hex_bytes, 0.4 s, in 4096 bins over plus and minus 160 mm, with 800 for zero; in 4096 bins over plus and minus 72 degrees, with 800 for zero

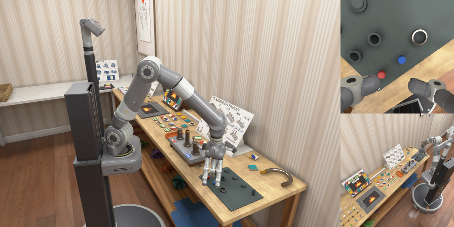R 214 735 984, -1 100 0, -28 0 -96, 37, tips 0 -36 160, 30 122 159, 0 25 160, -30 124 157. Base. Camera 822, -1 39 92, 100 1 0

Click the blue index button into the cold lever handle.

8658838E98067FD7FAD1680083A803800800800800800800800800800800800800
